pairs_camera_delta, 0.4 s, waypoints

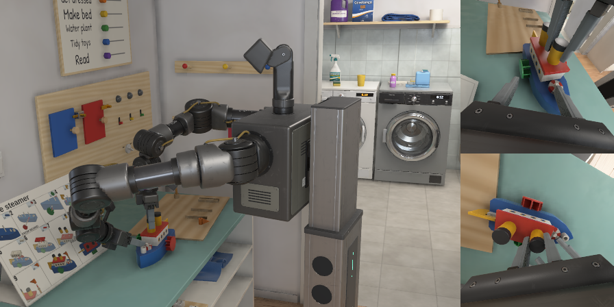R -271 239 1738, 2 97 25, 29 24 -93, 27. L -328 295 1714, 52 33 79, 80 14 -59, 72. Base. Camera 792, -2 -97 -26

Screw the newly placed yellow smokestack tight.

R: position x=+0 y=+0 z=+0 rotation rx=+0.0 ry=+0.1 rz=-0.1 grip=+16 | L: position x=+0 y=+0 z=+0 rotation rx=+0.0 ry=+0.0 rz=+0.0 grip=+1 | base forward=+0 left=+0 turn_left=+0.0
